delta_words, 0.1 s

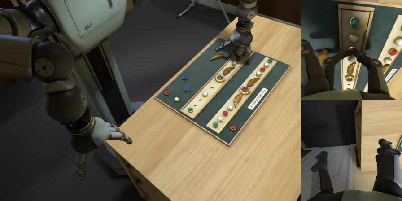R -212 560 271, 0 100 0, 69 0 72, 126, tips 0 -75 145, 23 74 147, 0 74 147, -23 74 147. L 297 780 830, 1 100 0, 73 -1 -68, 0, tips 0 11 144, 23 -101 131, 0 -6 142, -23 -100 131. Base. Camera 822, -12 78 61, 99 15 0

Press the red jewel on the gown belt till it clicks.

R right 2 up 1 tipaway 0 L left 1 down 14 tipleft 1 open 22t500509502i500498498m500481509r500497497 B500500500
